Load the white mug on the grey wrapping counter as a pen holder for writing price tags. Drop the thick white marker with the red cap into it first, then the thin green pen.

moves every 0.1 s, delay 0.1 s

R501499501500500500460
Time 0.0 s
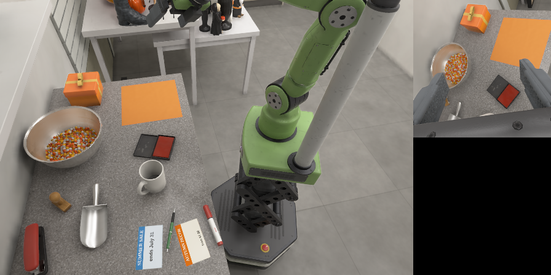C551 R475590421438570535572533562094e574563389

R502504497497499501460
R503512490493498502460
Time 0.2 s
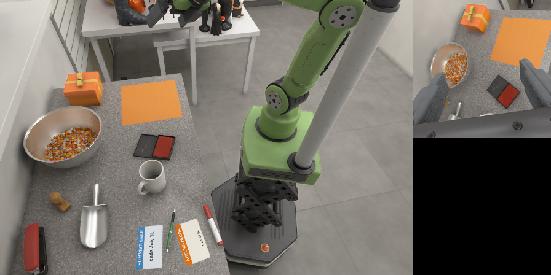C551 R475591421438570535571533562094e574563389

R504522481489497504500
R506529474486496504460
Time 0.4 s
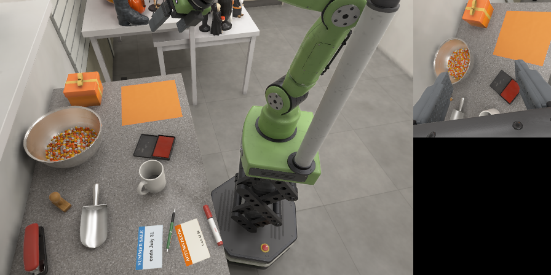C551 R475593419436571531570536561083e575563390

R507534469484495503472
R508537466482495502500
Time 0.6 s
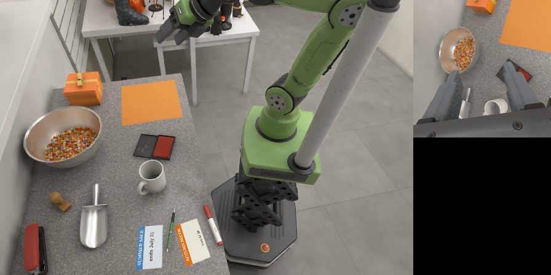C551 R476601412433571520567546559049e579563391

R508539464482495500500
R508539463482495499500
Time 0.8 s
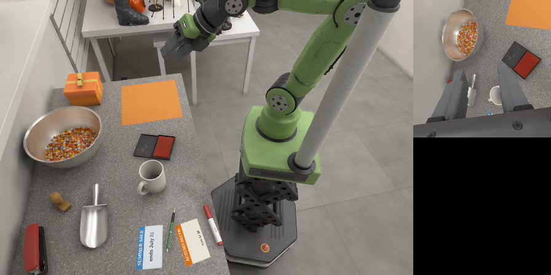C551 R477607406432572512565552556040e582563392

R508540463482495497500
R508539463482495496500
